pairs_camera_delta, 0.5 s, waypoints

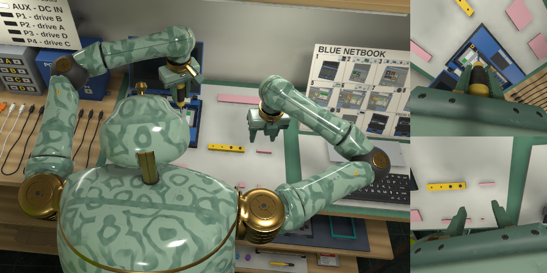R 172 3 1092, -4 55 83, 100 -5 8, 52. L -76 -126 1118, -2 60 80, -89 35 -29, 29. Base. Camera 1842, 3 -60 -80

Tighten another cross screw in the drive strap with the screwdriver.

L: position x=+2 y=-33 z=+13 rotation rx=+1.3 ry=-18.2 rz=-23.9 grip=-29 | base forward=+0 left=+0 turn_left=+0.0
